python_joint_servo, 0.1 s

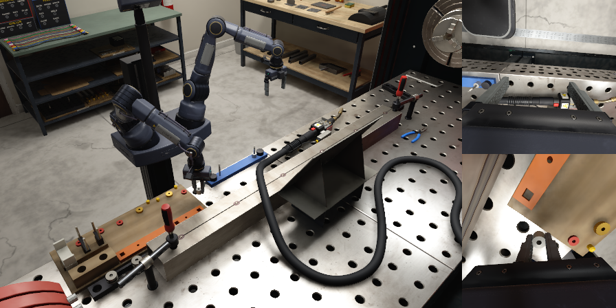R joints 0 50 14 88 -37 55 -96, 487 -126 924, 0 0 -100, -75 -66 0, 21. L joints 4 9 -45 89 -8 70 -46, 278 530 1099, 0 0 -100, 0 100 0, 110. Torso joints 557. Base. Camera 1516 -765 1988, -63 50 -59, 64 77 -2
right.servo_j([-0.007, 0.870, 0.237, 1.540, -0.652, 0.953, -1.679])
right.gripper.move(0.021)
left.servo_j([0.071, 0.163, -0.788, 1.559, -0.145, 1.226, -0.801])
left.gripper.move(0.110)
torso.move(0.557)
base.move(0.000, 0.000, 0.000)

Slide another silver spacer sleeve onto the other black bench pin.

right.servo_j([-0.122, 0.850, 0.226, 1.574, -0.615, 0.963, -1.469])
right.gripper.move(0.000)
left.servo_j([0.071, 0.164, -0.787, 1.559, -0.144, 1.226, -0.802])
